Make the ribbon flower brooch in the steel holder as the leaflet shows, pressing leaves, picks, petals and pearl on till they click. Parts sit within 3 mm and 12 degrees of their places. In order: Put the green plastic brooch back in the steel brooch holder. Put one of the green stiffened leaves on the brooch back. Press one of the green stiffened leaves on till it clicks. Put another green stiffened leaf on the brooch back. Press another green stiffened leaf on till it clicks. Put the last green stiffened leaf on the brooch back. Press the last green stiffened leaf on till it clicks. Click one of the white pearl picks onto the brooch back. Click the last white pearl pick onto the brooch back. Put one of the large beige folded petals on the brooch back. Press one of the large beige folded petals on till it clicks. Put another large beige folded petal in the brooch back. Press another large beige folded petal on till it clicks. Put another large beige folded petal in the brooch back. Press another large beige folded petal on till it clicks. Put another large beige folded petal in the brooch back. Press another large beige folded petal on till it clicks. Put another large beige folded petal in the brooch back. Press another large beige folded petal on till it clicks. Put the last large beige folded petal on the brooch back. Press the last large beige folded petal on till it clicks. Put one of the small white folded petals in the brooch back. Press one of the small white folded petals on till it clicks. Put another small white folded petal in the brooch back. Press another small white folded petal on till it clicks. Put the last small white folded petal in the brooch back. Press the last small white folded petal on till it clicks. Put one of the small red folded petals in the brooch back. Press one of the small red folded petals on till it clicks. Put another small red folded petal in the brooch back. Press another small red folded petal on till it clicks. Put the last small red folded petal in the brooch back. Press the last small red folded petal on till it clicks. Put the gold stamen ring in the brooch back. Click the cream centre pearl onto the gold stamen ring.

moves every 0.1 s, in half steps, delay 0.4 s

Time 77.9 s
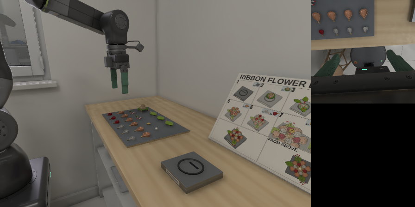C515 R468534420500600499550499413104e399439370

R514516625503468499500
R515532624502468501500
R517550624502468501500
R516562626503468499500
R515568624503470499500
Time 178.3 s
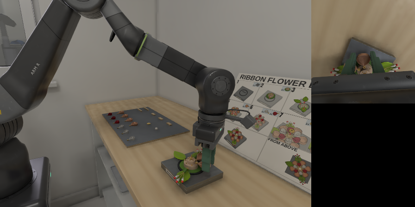C515 R538578360500600500446500416032e462466369

R497490501
R497478501
R494476503494500487500
R487488506478500467500
R481494510470500455479
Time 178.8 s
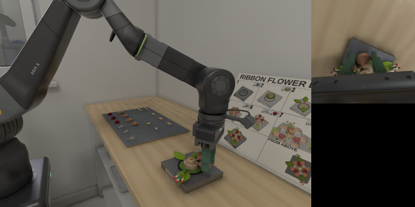C515 R538578360500600500446500416037e462466369

R480494511472500456500
R483494509474500460469
R490496510484498472500
R493500508
hold
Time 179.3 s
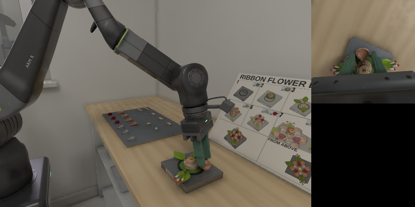C515 R535574361523596485446500416036e453459372

hold
R498504499
R498514499
R498518499
R498514499
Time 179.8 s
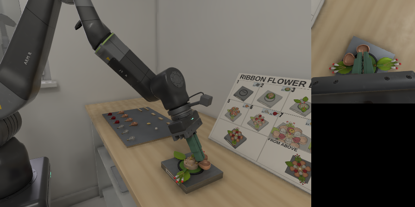C515 R534574363538589476446500416002e448456375

R497510501
R497516501
hold
hold
R496490500501500503540
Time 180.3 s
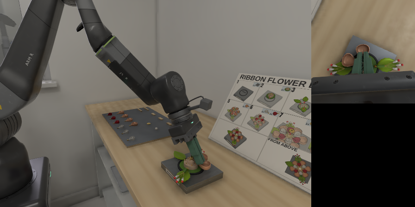C515 R534577363539589476446500416002e449457375

R496466500501500503540
R496452507502498501540
R486458520502496501540
R470476549502488504531
R454490582503478506500
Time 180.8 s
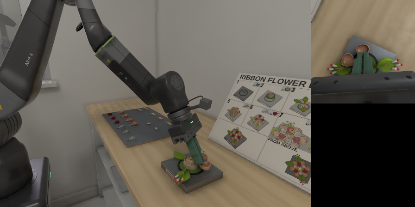C515 R534576363538589476447500415002e449457375

R440498606505468512500
R433500618505462515500
R429502621506456517500
R429500621505454519500
R427500620504452521500
